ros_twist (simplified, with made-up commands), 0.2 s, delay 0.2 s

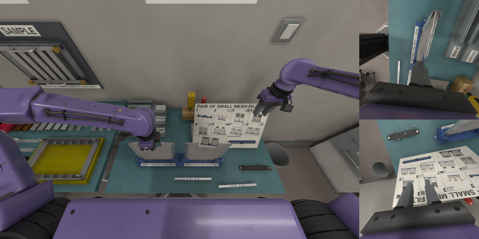R 470 -375 1012, 0 0 -100, 0 100 0, 31. L 334 123 934, 0 0 -100, 100 0 0, 0. Base. Head 0 55. Camera 122 0 1450, 57 0 -82, 0 -100 0

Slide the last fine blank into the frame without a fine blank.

right_twist: {linear: {x: 0.000, y: 0.000, z: 0.000}, angular: {x: 0.00, y: 0.00, z: 0.00}}
right_gripper: {position: 0.031}
left_twist: {linear: {x: 0.000, y: 0.000, z: 0.000}, angular: {x: 0.00, y: 0.00, z: 0.00}}
left_gripper: {position: 0.022}
cmd_vel: {linear: {x: 0.000, y: 0.000}, angular: {z: 0.00}}
head: {pan: 0.00, tilt: 0.00}
